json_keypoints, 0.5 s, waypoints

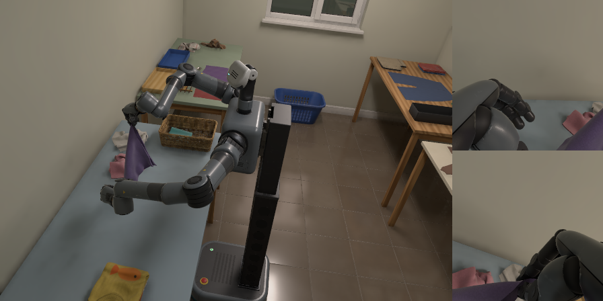R 549 34 1201, 2 -29 -96, 88 -45 16, 0, tips 17 42 123, 24 53 126, 6 43 122, -13 47 121. L 541 280 1002, -1 -82 -57, -100 1 0, 41, tips 17 -18 124, 26 -75 125, 6 -76 125, -15 -76 121. Base. Camera -18 1423 2098, 7 -82 -57, -98 -15 9
{"right": {"points": [546.5, 68.5, 1315.3, 540.7, 38.1, 1198.9, 558.2, 29.1, 1202.1], "thumb": [16.8, 41.6, 122.7], "index": [24.0, 52.8, 125.6], "middle": [5.6, 42.8, 122.2], "ring": [-12.6, 47.1, 121.1]}, "left": {"points": [542.0, 378.4, 1069.7, 509.9, 279.9, 1001.9, 571.1, 279.1, 1001.6], "thumb": [16.7, -17.7, 123.6], "index": [26.1, -75.2, 125.2], "middle": [5.6, -75.7, 124.7], "ring": [-15.2, -76.0, 121.2]}, "base": [0.0, 0.0, 0.000]}

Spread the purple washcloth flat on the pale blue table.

{"right": {"points": [554.6, 65.4, 1311.1, 527.2, 26.2, 1200.6, 542.4, 13.0, 1203.4], "thumb": [20.9, 68.1, 109.2], "index": [21.9, 31.8, 116.3], "middle": [5.6, 38.9, 120.0], "ring": [-13.0, 47.0, 121.1]}, "left": {"points": [542.1, 378.4, 1069.9, 510.2, 279.9, 1002.0, 571.1, 279.2, 1001.7], "thumb": [16.8, -17.5, 123.6], "index": [26.0, -75.3, 125.2], "middle": [5.6, -75.5, 125.4], "ring": [-15.5, -75.9, 121.0]}, "base": [-0.1, 0.0, 0.000]}
